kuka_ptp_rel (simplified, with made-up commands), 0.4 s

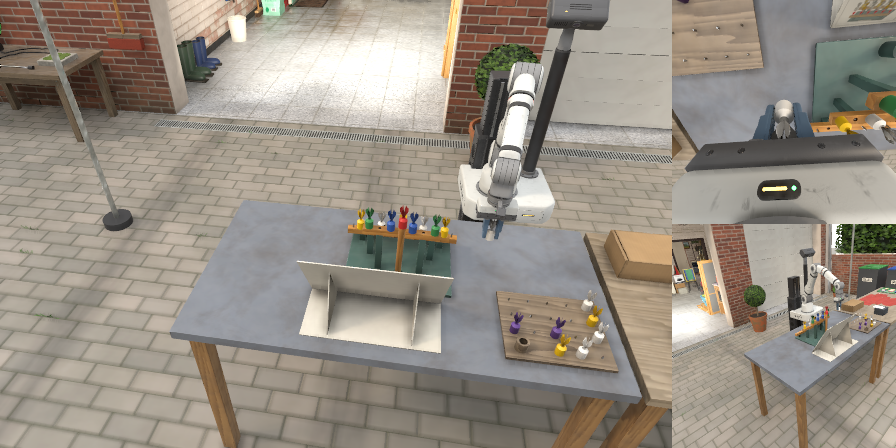R joints 14 20 97 0 63 -12, 564 -127 215, 0 0 -100, -4 -100 0, 25. Torso joints 422. Base. Camera 1704 -461 1126, -78 -10 -62, -12 99 -1

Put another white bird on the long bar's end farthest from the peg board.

PTP_REL {A1 10.70, A2 -0.90, A3 -0.23, A4 -0.01, A5 1.09, A6 -10.70}
GRIP(17.4)
